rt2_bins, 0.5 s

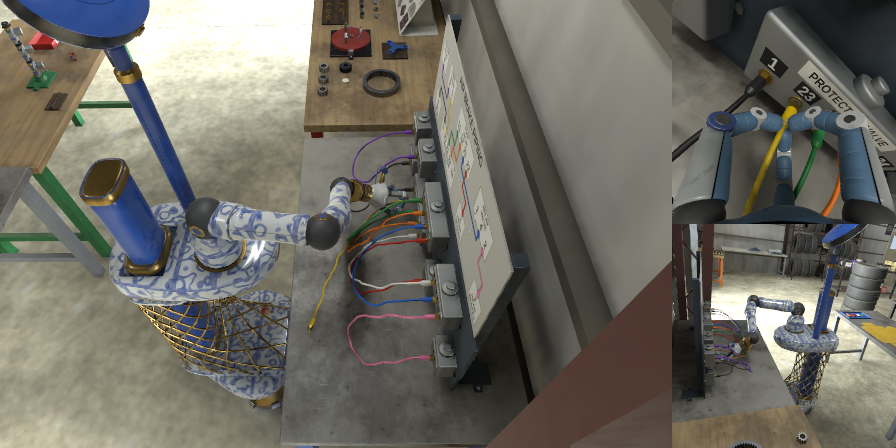R 649 257 74, 88 17 -45, 23 -97 8, 7, tips 0 -10 132, 11 7 131, -10 6 132. Base. Camera 475 -745 1305, -4 59 -81, 100 3 -3

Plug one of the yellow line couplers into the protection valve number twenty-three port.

0 138 128 128 128 127 129 255 128 129 128 126 127 126 130 127 127 128 128 128
